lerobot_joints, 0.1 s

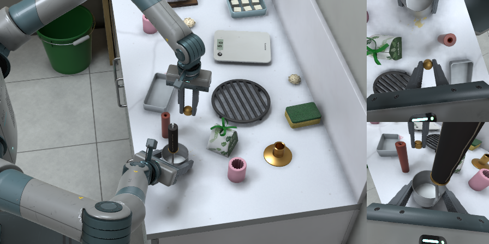R joints -66 138 42 129 4 -25 99, 599 -87 25, 52 62 -58, 77 -64 0, 79. L joints 118 13 -127 85 -57 67 124, 657 66 68, 0 1 -100, -93 36 0, 28. Torso joints 548. Camera 438 -1201 1495, 10 65 -76, 99 -15 1
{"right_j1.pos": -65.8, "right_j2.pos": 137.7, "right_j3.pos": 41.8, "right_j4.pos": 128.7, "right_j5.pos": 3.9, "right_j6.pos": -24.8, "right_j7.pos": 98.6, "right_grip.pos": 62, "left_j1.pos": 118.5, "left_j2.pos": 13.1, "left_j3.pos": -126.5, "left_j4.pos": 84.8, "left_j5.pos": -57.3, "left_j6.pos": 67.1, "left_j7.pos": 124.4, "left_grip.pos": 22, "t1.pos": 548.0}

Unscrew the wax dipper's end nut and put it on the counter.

{"right_j1.pos": -66.2, "right_j2.pos": 137.5, "right_j3.pos": 42.1, "right_j4.pos": 128.8, "right_j5.pos": 3.4, "right_j6.pos": -25.1, "right_j7.pos": 98.6, "right_grip.pos": 54, "left_j1.pos": 115.6, "left_j2.pos": 12.8, "left_j3.pos": -127.8, "left_j4.pos": 85.8, "left_j5.pos": -59.9, "left_j6.pos": 63.7, "left_j7.pos": 126.0, "left_grip.pos": 1, "t1.pos": 548.0}
